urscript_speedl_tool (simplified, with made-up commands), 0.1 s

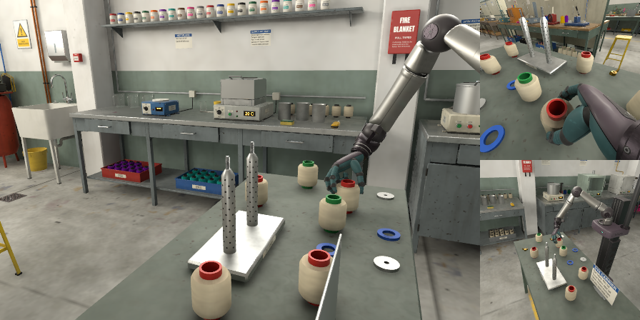R 332 384 992, -3 79 -62, -100 0 5, 66, tips 15 6 125, 24 86 125, 6 88 125, -9 40 59, -21 39 54. Base. Camera 456, 0 28 96, 100 1 0

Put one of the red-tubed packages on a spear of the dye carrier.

speedl(in_tool([0.013, -0.001, -0.016, 0.00, 0.00, 0.00]), a=5)
rq_move(117)
set_thumb([0.000, 0.000, 0.000])
set_index([0.000, 0.000, 0.000])
set_middle([0.000, 0.000, 0.000])
set_ring([0.000, 0.000, 0.000])
set_little([-0.002, 0.005, -0.010])
set_base([0.000, 0.000, 0.00])
